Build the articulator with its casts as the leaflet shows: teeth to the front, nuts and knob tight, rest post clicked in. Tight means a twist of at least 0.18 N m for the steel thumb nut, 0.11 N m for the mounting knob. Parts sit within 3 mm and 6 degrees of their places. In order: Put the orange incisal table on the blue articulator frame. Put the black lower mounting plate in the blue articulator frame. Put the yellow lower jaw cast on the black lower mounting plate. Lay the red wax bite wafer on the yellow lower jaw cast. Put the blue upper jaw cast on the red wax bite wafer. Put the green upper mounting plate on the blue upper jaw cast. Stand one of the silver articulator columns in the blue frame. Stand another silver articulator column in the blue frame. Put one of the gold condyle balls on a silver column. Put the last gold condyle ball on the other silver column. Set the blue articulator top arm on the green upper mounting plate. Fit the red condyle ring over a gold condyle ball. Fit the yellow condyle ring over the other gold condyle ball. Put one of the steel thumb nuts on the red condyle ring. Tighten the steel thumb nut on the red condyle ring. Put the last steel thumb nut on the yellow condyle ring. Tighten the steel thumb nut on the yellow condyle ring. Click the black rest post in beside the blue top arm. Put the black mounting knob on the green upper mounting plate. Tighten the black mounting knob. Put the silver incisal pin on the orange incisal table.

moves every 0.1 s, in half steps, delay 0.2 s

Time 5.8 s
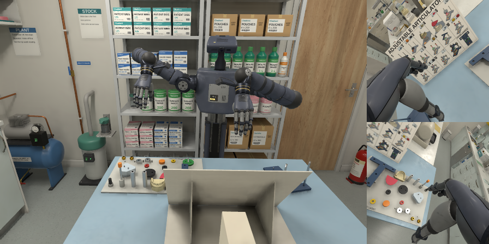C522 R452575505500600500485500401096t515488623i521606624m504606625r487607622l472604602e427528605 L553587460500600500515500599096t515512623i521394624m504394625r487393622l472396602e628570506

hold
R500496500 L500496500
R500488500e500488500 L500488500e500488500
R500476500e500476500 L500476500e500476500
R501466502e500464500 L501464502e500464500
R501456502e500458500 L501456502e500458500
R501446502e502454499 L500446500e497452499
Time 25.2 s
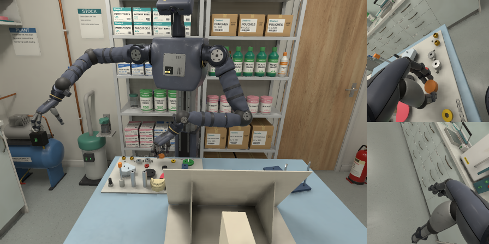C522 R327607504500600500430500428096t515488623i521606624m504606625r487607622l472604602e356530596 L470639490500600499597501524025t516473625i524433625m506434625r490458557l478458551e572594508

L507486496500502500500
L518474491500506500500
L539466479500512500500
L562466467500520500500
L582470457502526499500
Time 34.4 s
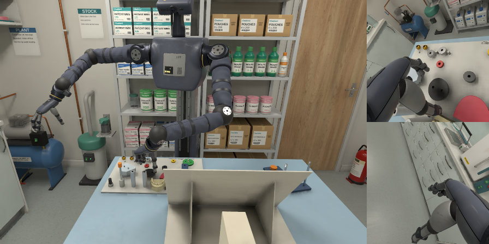C522 R327607504500600500430500428096t515488623i521606624m504606625r487607622l472604602e356530596 L457638462501600500570500428082t515502624i523405625m506405625r490460566l479461559e540581477

hold
L501512502t500493500i500507500m500505500
L503524501
L504530502501500502500t500494500i501507500m500505500
L501528502t500494500i501506500m500505500
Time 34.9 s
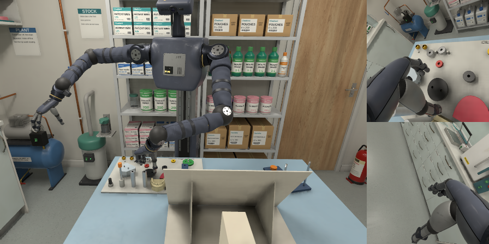C522 R327607504500600500430500428096t515488623i521606624m504606625r487607622l472604602e356530597 L457639462501600500570500428074t515498624i523409625m506408625r490460566l479461559e540581478

L501522502t500494500i500507500m500505500
L500516500t500494500i500506500m500505500
L500510500t500495500i500506500m500505500
Lt500495500i500505500m500505500
Lt500501500i500500501m500505500
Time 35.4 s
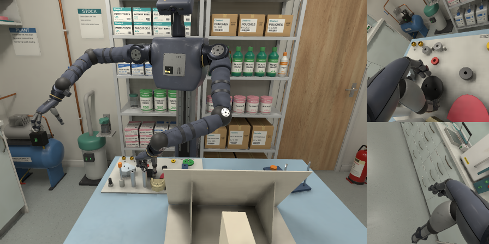C522 R327607504500600500430500428096t515488623i521606624m504606625r487607622l472604602e356530596 L458645463500600501570501428058t515490624i524418625m506415625r490460566l479461559e539583479

Lm500504500
Lt500499500i500501500m501500500
Lt501491500i499504499m500501500r500500499
Lt501484499i499507499m500505499r500500497l500500498
Lt501481498i499509499m500508499l501500497
L500498500r500500497
L500492500t501482497i499510499m500509498r500500497l501499497
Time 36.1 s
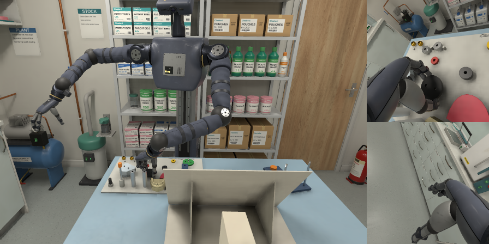C522 R327607504500600500430500428096t515488623i521606624m504606625r487607622l472604602e356530596 L458645462500600501570500428052t515488624i524420625m506420625r490460565l479461559e539583480

L500482500r500500497
L502476499t501482498r500500497l500500498
L502472499r500499497l500500498
L502472499
L500476500
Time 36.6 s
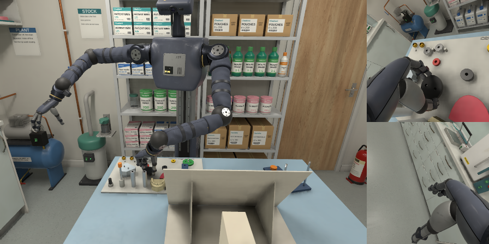C522 R327607504500600500430500428096t515488623i521606624m504606625r487607622l472604602e356530596 L458643463500600501570501428051t515487624i524421625m506421625r490460560l479460555e540582479

L500482500r499499498l500499499
hold
hold
Lr500498499l500499499
hold
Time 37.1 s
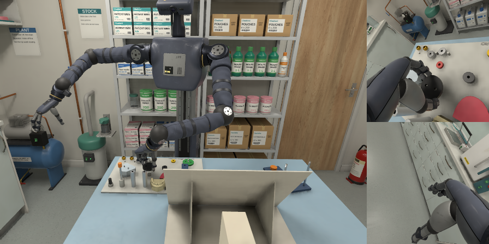C522 R327607504500600500430500428096t515488623i521606624m504606625r487607622l472604602e356530596 L458637462500600500570500428051t515487624i524421625m506421625r490459557l479460552e541581478

L501498502
L507486500500496500500
L516474500500490500500
L531470500500480500500
L543474502500472500500
L554478500500468500500
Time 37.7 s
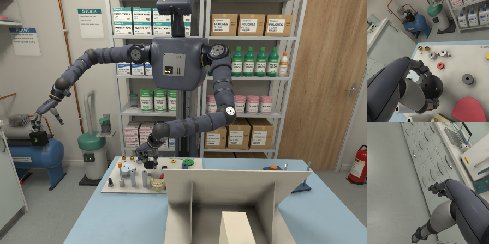C522 R327607504500600500430500428096t515488623i521606624m504606625r487607622l472604602e356530597 L460634462500600500573500432051t515487624i524421625m506421625r490457556l478459551e544581478

L559480501500464500500
L561484500500462500500
L561486500500462500500
L561490500500462500500
L561490500500462500500e577484530
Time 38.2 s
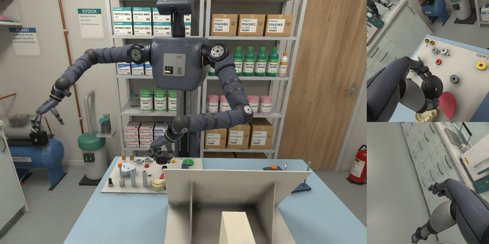C522 R327607504500600500430500428096t515488623i521606624m504606625r487607622l472604602e356530596 L473629462500600500590500456051t515487624i524421625m506421625r490457556l478459551e564581483

L561492500500462500500
L562494498500462500500
L561496500502462499500
L561494500502462499500
L561494500500462500500
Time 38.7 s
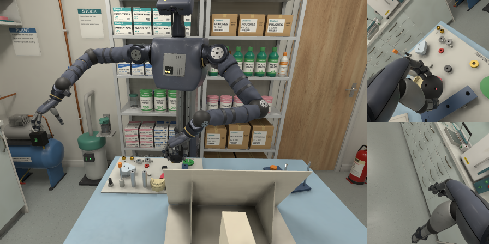C522 R327607504500600500430500428096t515488623i521606624m504606625r487607622l472604602e356530596 L491626462500600500600500493051t515487624i524421625m506421625r490457556l478459551e584577491

L561496500500462500500
L561498500500462500500
L561498500500462500500
L561498500500462500500
L560498499499462498500
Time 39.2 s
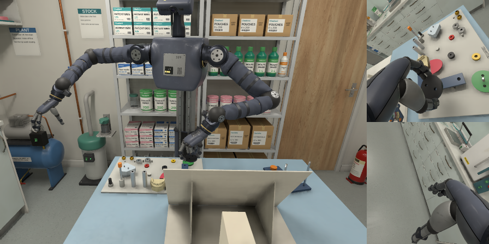C522 R327607504500600500430500428096t515488623i521606624m504606625r487607622l472604602e356530596 L507625462500600500596500529051t515487624i524421625m506421625r490457556l478459551e600569502

L560500499499462498500
L561500500500462500500
L561500500500462500500
L561500500502462499500
L561500500502462499500
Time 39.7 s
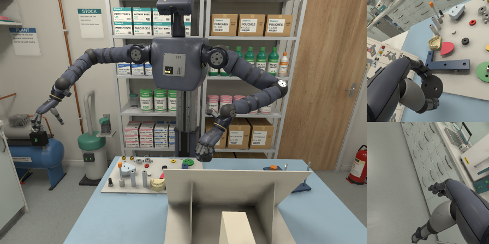C522 R327607504500600500430500428096t515488623i521606624m504606625r487607622l472604602e356530596 L523624462499600500580501560051t515487624i524421625m506421625r490457556l478459551e611558511

L561502500500462500500
L561502500500460500500e516482542
L561502500499460498500e513492548
L559502501501462497500e509502553
L561504500502462499500e505510558
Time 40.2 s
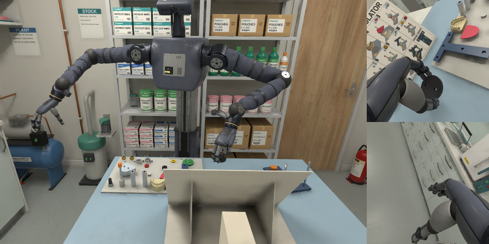C522 R327607504500600500430500428096t515488623i521606624m504606625r487607622l472604602e356530596 L539624461499600500554500584051t515487624i524421625m506421625r490457556l478459551e618549520

L561504500500460500500e501516563
L562504502499460498500e494520560
L562504502501462497500e493520558
L561506500502462499500e490522553
L560506499500462500500e488522549
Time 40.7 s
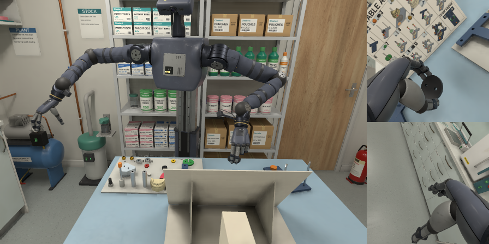C522 R327607504500600500430500428096t515488623i521606624m504606625r487607622l472604602e356530596 L556625461499600500521500598051t515487624i524421625m506421625r490457556l478459551e619551535

L561506500500462500500
L561506500502462499500
L561506500501462497500
L560506499499462498500
L559508501500462500500
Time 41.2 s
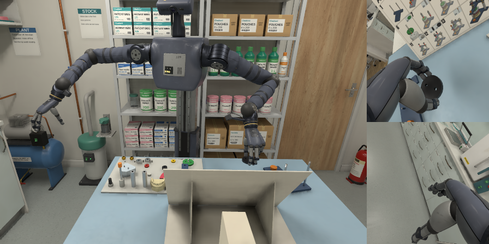C522 R327607504500600500430500428096t515488623i521606624m504606625r487607622l472604602e356530596 L572627461499600501486499599051t515487624i524421625m506421625r490457556l478459551e616557548

L559510501500462500500e485520518
L560510499500462500500e487520513
L560510499500462500500e486522508
L561512500502462499500e484524505
L561514500501462497500e485524502
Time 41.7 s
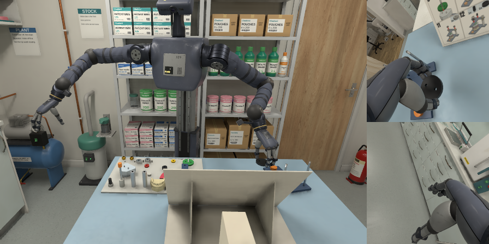C522 R327607504500600500430500428096t515488623i521606624m504606625r487607622l472604602e356530596 L588629461499600500452499588051t515487624i524421625m506421625r490457556l478459551e612563554

L560516499499462498500e485524498
L558520500500462500500e484526496
L555524502500464500500e484526493
L547526500500470500500
L537530499500476500500
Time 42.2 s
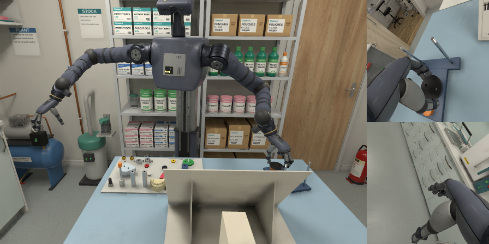C522 R327607504500600500430500428096t515488623i521606624m504606625r487607622l472604602e356530596 L603633461499600500427499569051t515487624i524421625m506421625r490457556l478459551e607569555

L523528500501486497500
L510524501501494497500t500482497i500509499m499508498
L503516501500498500500
L500508500
L500502500
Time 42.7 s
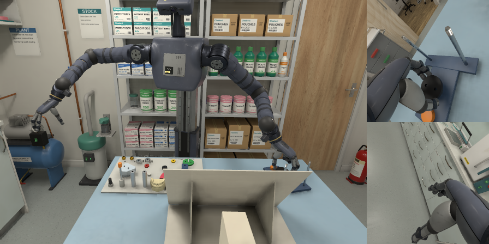C522 R327607504500600500430500428096t515488623i521606624m504606625r487607622l472604602e356530596 L611640461500600500416500554051t515487624i524421625m506421625r490457556l478459551e604574552

hold
hold
L500502500499500498500
L497504499499498498500
L496506498501498497500
hold
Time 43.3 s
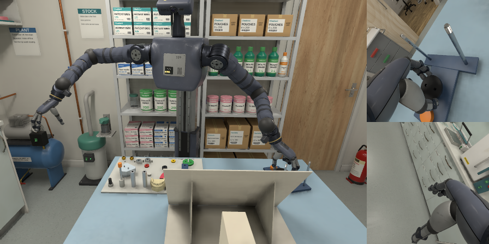C522 R327607504500600500430500428096t515488623i521606624m504606625r487607622l472604602e356530596 L611641461500600500416500554051t514487624i525421625m505421625r490457556l478459551e604575552

L501504497
L502506499
L500506500t502482497
L501506502
L500508500
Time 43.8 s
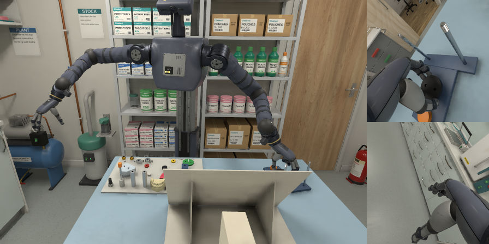C522 R327607504500600500430500428096t515488623i521606624m504606625r487607622l472604602e356530596 L611643460501600500415501553051t514487624i524421625m505421625r490457556l478459551e603576551

L500508500
L500508500
L500506500
L500508500
L500508500
